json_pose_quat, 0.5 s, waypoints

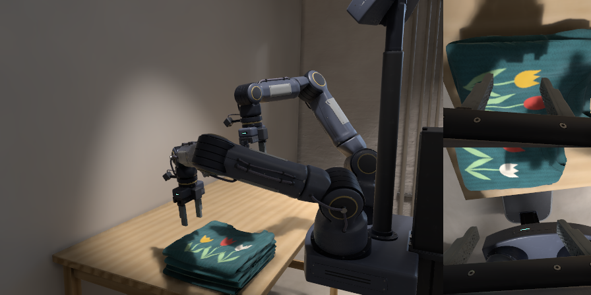R 346 77 363, -14 0 -99, -1 -100 0, 109. L 562 125 163, -4 -11 -99, -15 -98 12, 65. Base. Camera -120 1161 604, 47 -87 -16, -88 -48 0
{"right": {"position": [0.346, 0.077, 0.363], "rotation": [0.000, -0.998, 0.005, 0.069], "gripper": 0.109}, "left": {"position": [0.562, 0.125, 0.163], "rotation": [0.058, 0.995, -0.077, -0.016], "gripper": 0.065}, "base": [0.000, 0.000, 0.000]}

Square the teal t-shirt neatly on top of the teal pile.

{"left": {"position": [0.579, 0.091, 0.124], "rotation": [0.013, 0.995, -0.103, 0.012], "gripper": 0.060}}
